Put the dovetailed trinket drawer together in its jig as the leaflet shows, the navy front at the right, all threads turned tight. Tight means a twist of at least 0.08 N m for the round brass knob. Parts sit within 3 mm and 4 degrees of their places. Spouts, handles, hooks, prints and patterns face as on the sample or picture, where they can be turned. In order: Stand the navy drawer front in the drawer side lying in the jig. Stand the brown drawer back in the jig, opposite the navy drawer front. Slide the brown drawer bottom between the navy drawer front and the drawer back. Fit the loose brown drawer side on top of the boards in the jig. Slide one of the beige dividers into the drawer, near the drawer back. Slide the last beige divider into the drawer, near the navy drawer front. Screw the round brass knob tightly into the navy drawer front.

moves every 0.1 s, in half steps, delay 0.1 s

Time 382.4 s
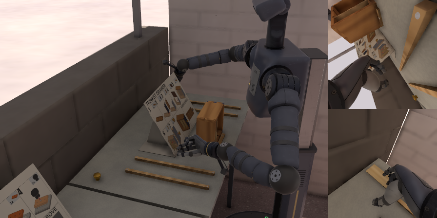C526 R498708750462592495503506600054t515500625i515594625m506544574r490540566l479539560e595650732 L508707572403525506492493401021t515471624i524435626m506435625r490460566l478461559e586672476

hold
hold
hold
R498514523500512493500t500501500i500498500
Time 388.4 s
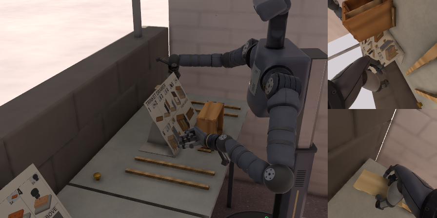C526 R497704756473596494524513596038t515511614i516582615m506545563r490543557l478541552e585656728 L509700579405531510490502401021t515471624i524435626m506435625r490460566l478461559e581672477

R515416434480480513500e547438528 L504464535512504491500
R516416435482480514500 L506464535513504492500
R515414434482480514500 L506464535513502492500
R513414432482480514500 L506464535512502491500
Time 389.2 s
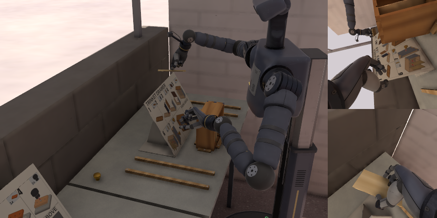C526 R502667725461583461490539592038t515511614i516582615m506545563r490543557l478541551e600643734 L511684595411540521487522403021t515471624i524435626m506435625r490460566l478461559e568674484

R505442414483476520500 L506464535512502491500
R501454406483476522500 L506464535513502492500
R496470402485476524500 L505466534513504492500
R491480398486476525500 L502464534512504491500
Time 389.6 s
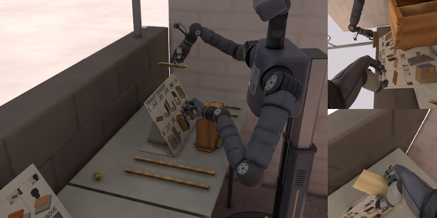C526 R503653703457569442465547581038t515511614i516582615m506545563r490543557l478541551e598651732 L513676605415544528487533406021t515471624i524435626m506435625r490460566l478461559e560677492

R491488396485476526500 L504464535512502491500
R489494394487476528500 L504464535512502491500
R487498393487476528500e488530486 L505464534512504491500
R486498395487476528500 L505464534513504492500e470500533
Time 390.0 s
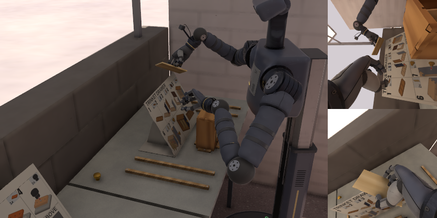C526 R501650682457556430445545570038t515511614i516582615m506545563r490543557l478541551e596656729 L514669612418547533487541409021t515471624i524435626m506435625r490460566l478461559e555678498

R486496395487476528500 L506466535513502492500
R486496395487476528500 L505466534512502491500
R486498395488476526500 L504466535512504491500
R487498400488478526500 L503468532512504491500
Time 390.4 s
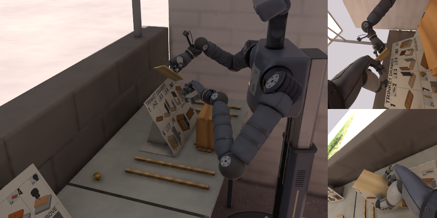C526 R499649658461540417425538554038t515511614i516582615m506545563r490543557l478541551e591663725 L515661620422549539488550414021t515471624i524435626m506435625r490460566l478461559e549679506

R491498426491484518500 L503476522509502494500
R496498459494492511500 L503486512
R499500484
hold
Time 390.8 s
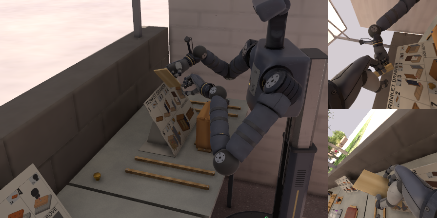C526 R497648641467529410414529541038t515511614i516582615m506545563r490543557l478541551e584673718 L516656625425550543489556418021t515471624i524435626m506435625r490460566l478461559e546680513

hold
hold
hold
hold
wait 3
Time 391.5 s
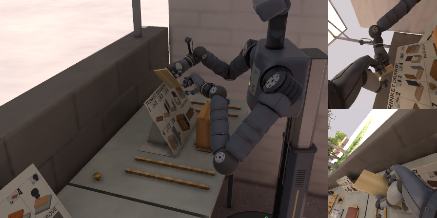C526 R497648641467529410414529542038t515511614i516582615m506545563r490543557l478541551e584673718 L516656625425550543489555417021t515471624i524435626m506435625r490460566l478461559e546680513

L503500500501500498500 B497500497
B488500490
R503498500 L503498500 B475500479
L509496502 B462501467
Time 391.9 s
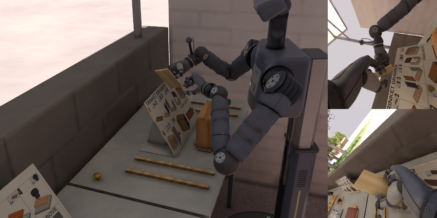C526 R500648642465529411415530543038t515511614i516582615m506545563r490543557l478541551e588673718 L519656627426551545488556418021t515471624i524435626m506435625r490460566l478461559e548680513

R513494502 B452502458
R512494504 L512496504 B445503453
B441503451
B439503450
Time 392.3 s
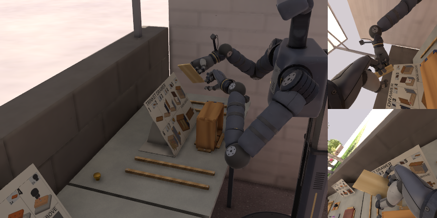C526 R530648657453529416421529554038t515511614i516582615m506545563r490543557l478541551e623673719 L547656639433550554477556420021t515471624i524435626m506435625r490460566l478461559e558680521

B440503452
B445503455
B453502462
B462501471
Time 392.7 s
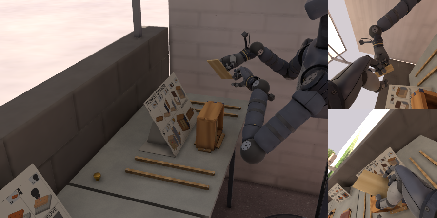C526 R566647666441529424430529565038t515511614i516582615m506545563r490543557l478541551e668672715 L580656646441550564465556425021t515471624i524435626m506435625r490460566l478461559e573680529

R490504500 L491502498 B474501480
B487501489
R491502498 L490502500
hold
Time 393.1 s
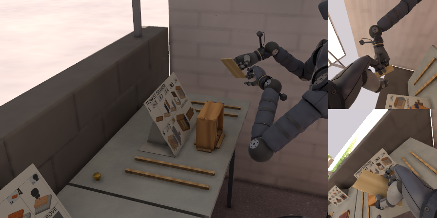C526 R580647668437529428434529569038t515511614i516582615m506545563r490543557l478541551e688673710 L592655647445550567462556426021t515471624i524435626m506435625r490460566l478461559e581680531

R494502501
hold
hold
hold
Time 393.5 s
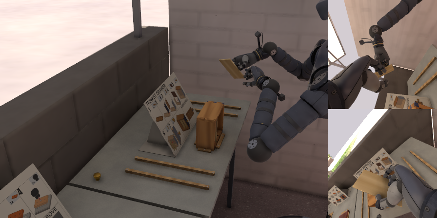C526 R578648668438529427433529569038t515511614i516582615m506545563r490543557l478541551e687673710 L591656647445550567462556426021t515471624i524435626m506435625r490460566l478461559e581680531

hold
R496506499500498500500 Lt500501500i500499500m500499500 B500500500
R486528489496490499500 Lt500505500i500496500m500495500
R474554481491482498500 Li500496500
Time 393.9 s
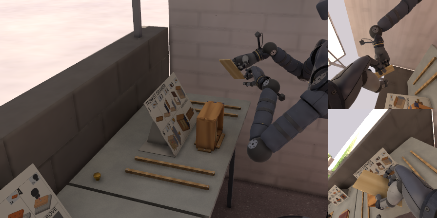C526 R578649668439529426432529567038t515511614i516582615m506545563r490543557l478541551e687673710 L591656647445550567462556426022t515471624i524435626m506435625r490460566l478461559e581680531

R468566479491478498500
R469564482492478497500 L493498502500498500500
R478546486494484498500 L460494510497490500500
R489524492497492500500 L431490516497482500500
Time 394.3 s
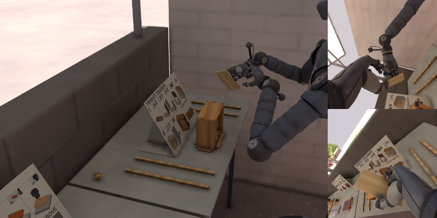C526 R571662663452524416423535554038t515511614i516582615m506545563r490543557l478541551e685677707 L589655647444550566463556426030t515476624i524431626m506431625r490460566l478461559e581680531

R497510498 L440490513497484500500
R500502500t502515497m500500499r500500499l500501499 L467494508
L486496502500496500500
R501498498
